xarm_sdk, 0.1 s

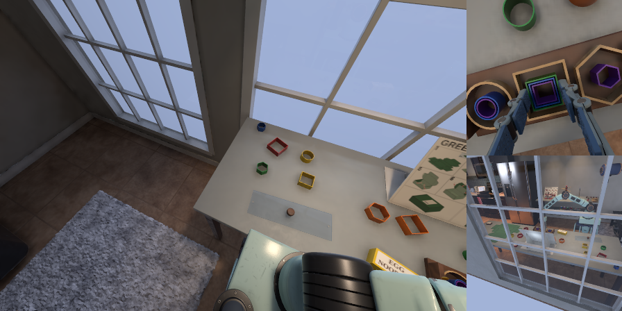R 246 -593 62, 13 0 -99, -3 -100 -1, 49. Base. Camera -15 165 710, 52 24 -82, 41 -91 0
arm.set_servo_cartesian([245.9, -592.9, 61.6, -179.7, -7.4, -1.7])
arm.set_gripper_position(299)
base.move(0.0, 0.0, 0.0)

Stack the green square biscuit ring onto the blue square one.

arm.set_servo_cartesian([245.9, -592.9, 60.7, -179.7, -7.4, -1.7])
arm.set_gripper_position(368)
